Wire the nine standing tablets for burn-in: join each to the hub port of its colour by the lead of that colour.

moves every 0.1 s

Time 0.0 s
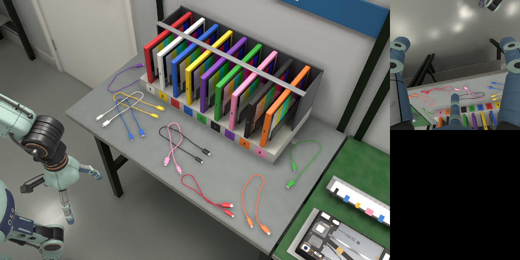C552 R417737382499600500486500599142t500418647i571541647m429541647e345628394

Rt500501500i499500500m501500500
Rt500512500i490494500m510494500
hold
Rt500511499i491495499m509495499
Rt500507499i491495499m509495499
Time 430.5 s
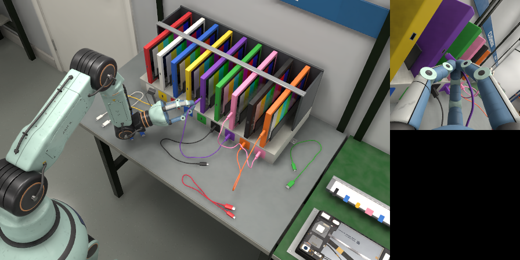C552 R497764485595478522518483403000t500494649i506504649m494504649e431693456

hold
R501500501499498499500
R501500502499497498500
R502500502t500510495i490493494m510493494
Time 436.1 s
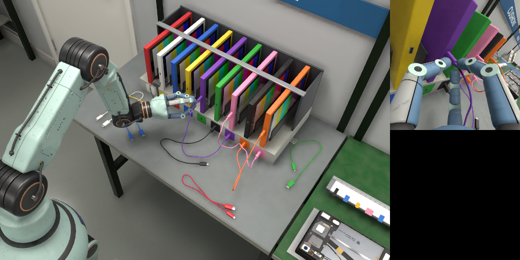C552 R498763487598500522522499402015t500482648i513507646m487507646e428680451

Rm495503500
hold
hold
R498500501
R495499502
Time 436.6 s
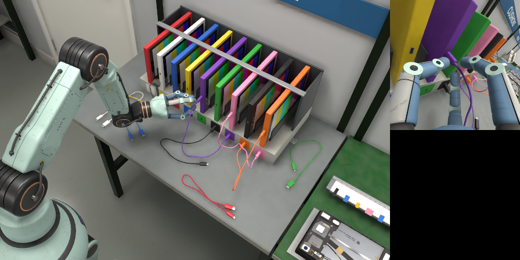C552 R498763488598500522522499402021t500481646i516509646m484509646e427680452

R490497502
R485494503
R480488503
R478484502
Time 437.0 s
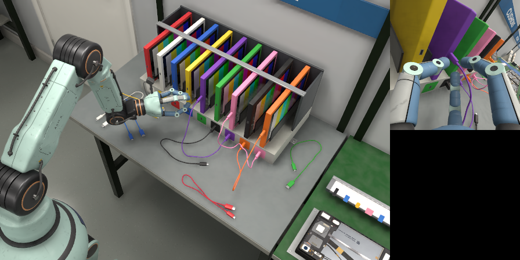C552 R492760489598500522522499402021t500481646i516509646m484509646e423677452

R485488500
R494494500
hold
hold
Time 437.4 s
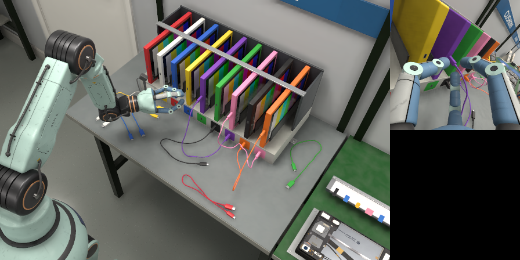C552 R488757489598500522522499402021t500481646i516509646m484509646e420673452

R495500498503501502500t500503500i497499500m503498500
R489500496506502504500t500504500i496498500m504498500
R483499493510503507500t500504500m504498500
R480499490513504509500t500504500i496497500m504497500
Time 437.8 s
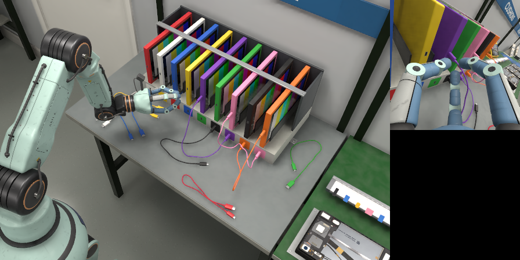C552 R483757487598504520519509402014t500485646i513508646m487508647e417671451

R481500486514505510500i498499500m501499500
R484500483513505509500t500503499i496497498m504497498
R487500481514505509500t500502500i498499500m502499500
R489501480514506509500t500502499i496498498m504498498
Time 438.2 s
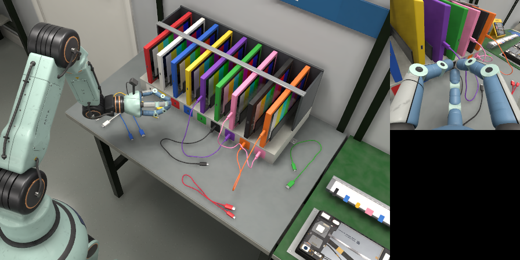C552 R476757480598514515509532406006t500488646i510505646m491505646e412664448

R492502479513507509500t500505498i493496497m507496497
R494503477513508509500t500501500i499499500m501499500
R497505477514508509500t500503499i497498498m503498498
R499506478514509509500t500499501i501501501m500501501
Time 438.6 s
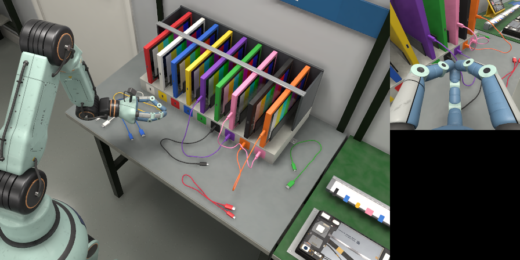C552 R473759470596525508494551414001t500490645i507504645m493504645e411659444

R502507479513509508500t500499501i502502501m498502501
R504508481512509508500i502502502
R506510483513509508500m498501501
R508511484513510507500
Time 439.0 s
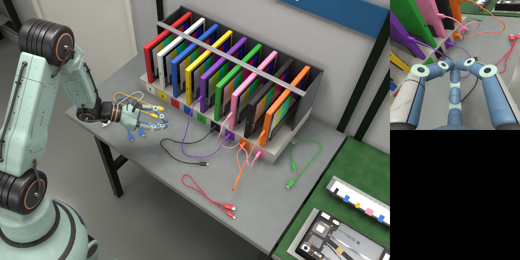C552 R475763461593536501476565428005t500489646i509506647m491505646e413656440

R510512485512510507500
R512513487512510507500
R514514489513510507500
R515515489513510507500
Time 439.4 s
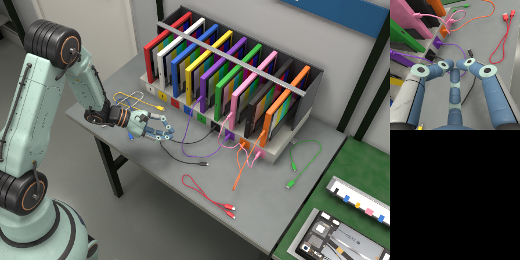C552 R479769455589546495459574446005t500489646i509506647m491505647e417656438

R516515489513510506500
R516515490513510506500
R516515490513510506500
R516515490513510506500
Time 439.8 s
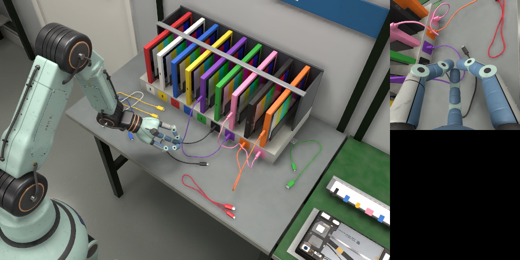C552 R486776450583555491445578469005t500489646i509506647m491505647e424657436

R516515491513510506500
R517515492513510506500
R518516494513510506500
R520515497513510505500
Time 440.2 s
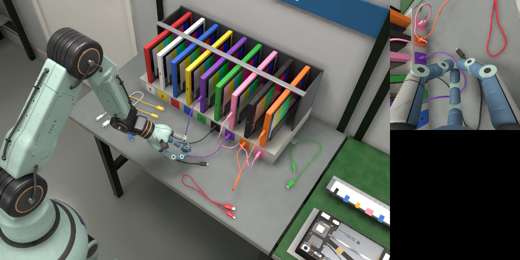C552 R493783447576564491435576493005t500489646i509506647m491505647e431659434

R517512499510508504500
R513510500507505503500
R507515501504502501500
R502521501
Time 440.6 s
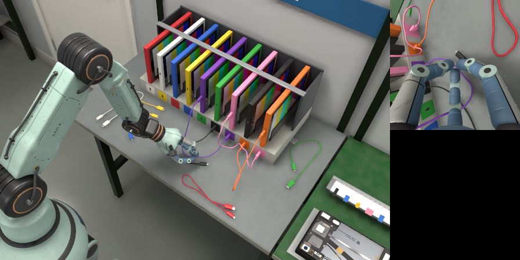C552 R499789447573568492432573507005t500489646i509506647m491505647e436663433

R501519501
R500513500
R500506499
R500502500
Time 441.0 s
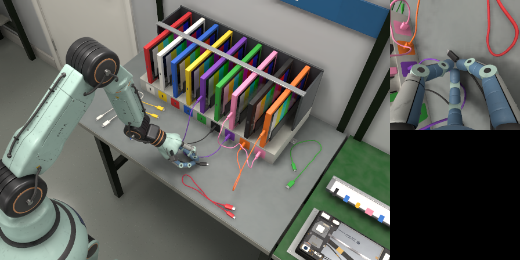C552 R499795447573568492432573507005t500489646i509506647m491505647e439668436

hold
hold
R500500500
R502501499
R504502498
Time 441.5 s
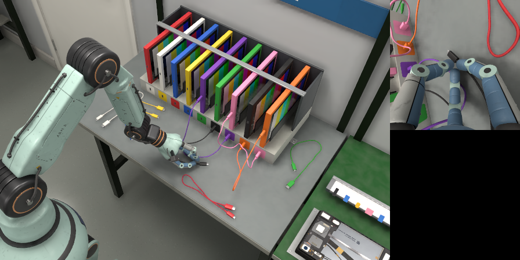C552 R500795447573568492432573507005t500489646i509506647m491505647e439668436

R505502498
R505502498
R504503498
R503504499
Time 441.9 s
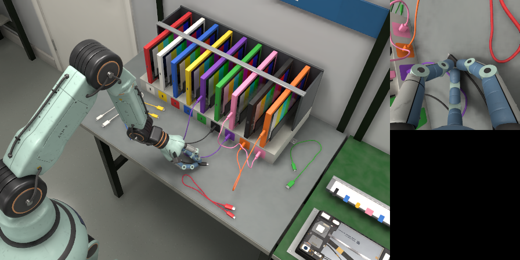C552 R502796446573568492432573507005t500489646i509506647m491505647e440669435

R502504500
R501503501
R500502500
R500503500
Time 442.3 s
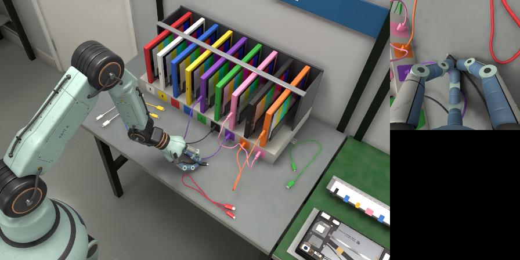C552 R502798446573568492432573507005t500489646i509506647m491505647e441671436

R500503500
R500502500
R500502500
R500503500
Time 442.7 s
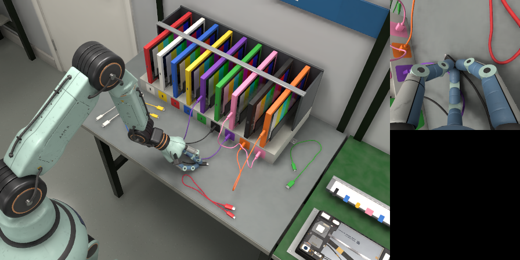C552 R502798446573568492433573507005t500489646i509504646m491504646e441671436

R500504500m500501500
R500500500
R501499500i501503501m500503501
hold
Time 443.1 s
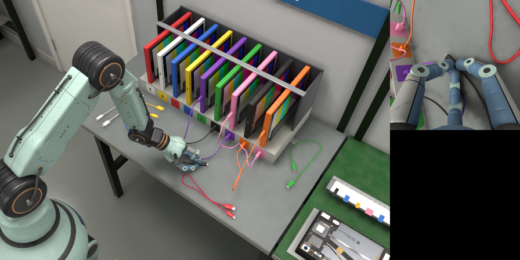C552 R502798446573568492432573507005t500489646i509505646m491505646e441671436

Rm499502501
hold
Ri501502500m499502501
Rt500505500i496499500m504499500
Ri496498500m504498500
R500501500t500505500m504498500
Rt500505500i495497500m505497500
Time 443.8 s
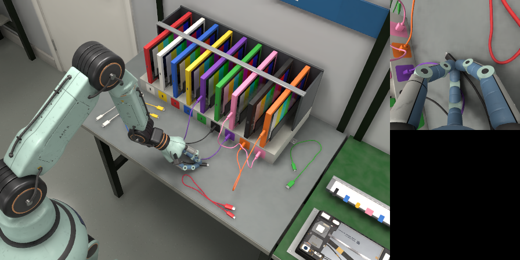C552 R502798446573568492432573507000t500492647i507504647m493504647e441671436

Rt500506499i495497499m506497499
Rt500507499i494497499m507497499
R501502500t500505497i495498497m505498497
Rt500510495i490495494m510495494
